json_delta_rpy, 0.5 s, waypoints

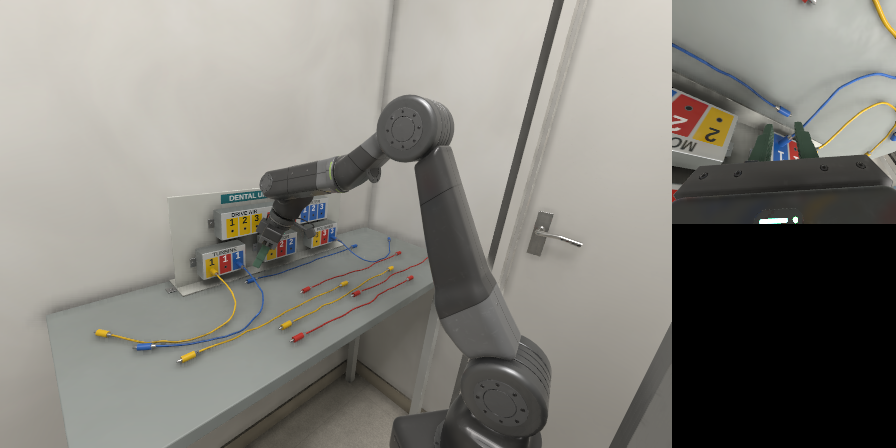R 538 397 923, 10 41 -91, -97 23 0, 29. Base. Camera -254 387 1298, 92 -23 -31, -22 -97 8

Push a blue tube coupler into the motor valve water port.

{"arm": {"position": {"x": 6.4, "y": 0.4, "z": -27.9}, "rotation": {"roll": 0.0, "pitch": 0.1, "yaw": 10.7}}}
